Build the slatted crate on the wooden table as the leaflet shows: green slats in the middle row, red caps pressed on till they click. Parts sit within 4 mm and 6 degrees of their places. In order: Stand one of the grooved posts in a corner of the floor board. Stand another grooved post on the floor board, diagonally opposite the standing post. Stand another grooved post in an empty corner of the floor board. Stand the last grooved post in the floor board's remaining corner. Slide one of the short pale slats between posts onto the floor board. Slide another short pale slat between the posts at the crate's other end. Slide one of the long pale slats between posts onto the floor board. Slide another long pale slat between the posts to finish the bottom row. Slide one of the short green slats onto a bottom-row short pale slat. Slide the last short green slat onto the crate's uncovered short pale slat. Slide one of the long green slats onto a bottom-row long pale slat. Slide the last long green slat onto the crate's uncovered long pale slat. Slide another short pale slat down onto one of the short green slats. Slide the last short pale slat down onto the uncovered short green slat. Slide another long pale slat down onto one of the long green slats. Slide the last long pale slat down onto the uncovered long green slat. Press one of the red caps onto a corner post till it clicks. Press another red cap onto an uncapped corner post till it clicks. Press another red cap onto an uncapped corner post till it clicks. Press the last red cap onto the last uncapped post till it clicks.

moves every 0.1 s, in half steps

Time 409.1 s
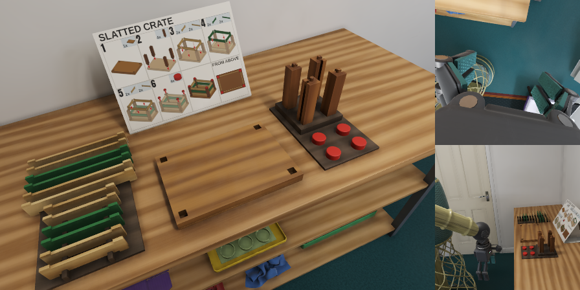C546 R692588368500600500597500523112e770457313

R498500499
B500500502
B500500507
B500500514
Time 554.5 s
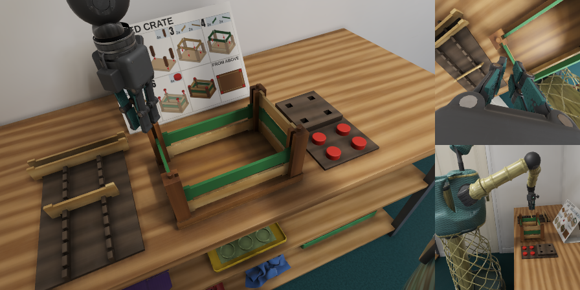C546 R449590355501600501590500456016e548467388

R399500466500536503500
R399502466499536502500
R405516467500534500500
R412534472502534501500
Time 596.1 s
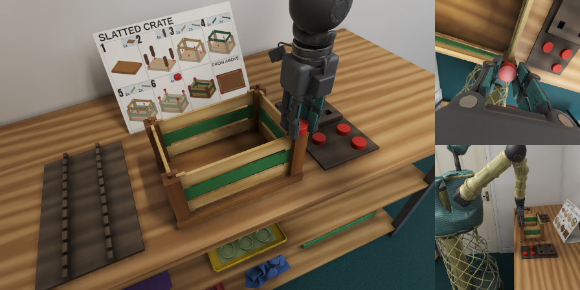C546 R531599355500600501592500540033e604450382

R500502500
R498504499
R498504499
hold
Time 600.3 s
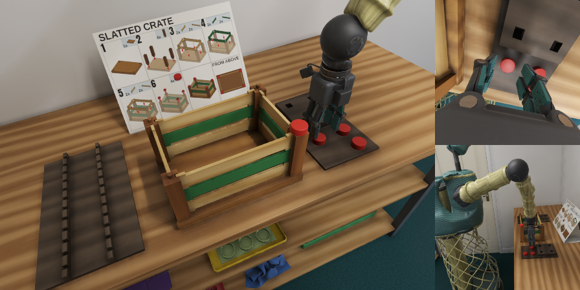C546 R554627384500600500592500538052e626473391

R500502500
R500510500
R498520499
R498532499
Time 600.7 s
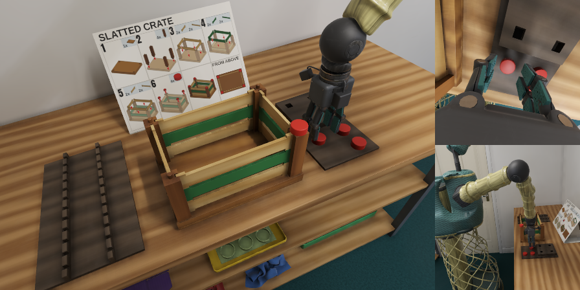C546 R554629384500600500592500538052e624474392

R500540497
R501534498
R500522500
hold
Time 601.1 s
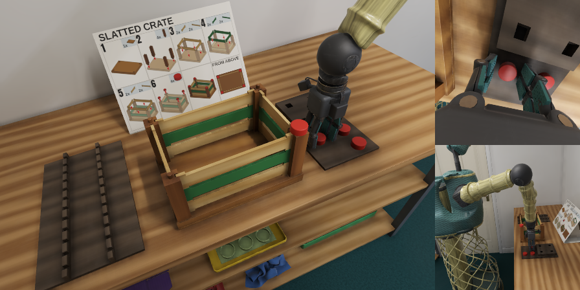C546 R554637384500600500592500538052e621479394

R498502499
hold
R501500498500500500460
R501498498500500500460
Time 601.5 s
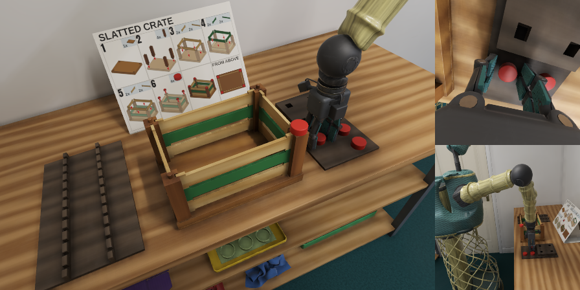C546 R554637383500600500592500538045e621480395

R498498499500500500460
R498500499500500500464
hold
hold
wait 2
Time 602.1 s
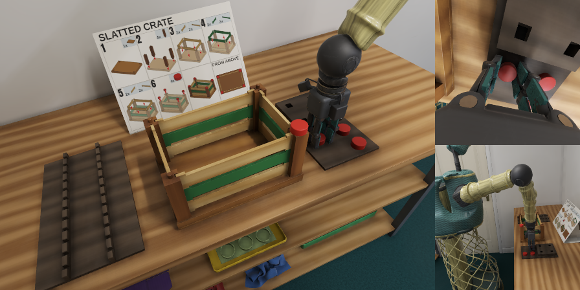C546 R554637383500600500592500538033e621480395

R500486500e512494496
R500468500
R500442500
R500420497
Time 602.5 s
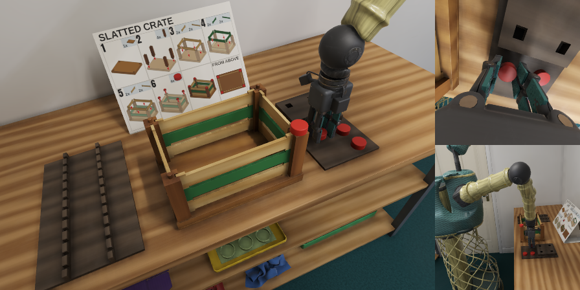C546 R554630384500600500592500538033e625475392

R500402497
R498394499e549436459
R496392499
R489396502
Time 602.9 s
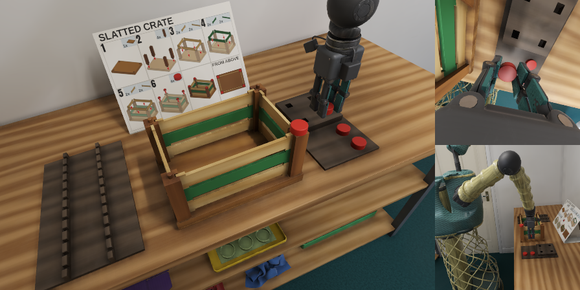C546 R554607383499600501592500538033e635461383

R466406510
R441424517
R417458527
R402490531
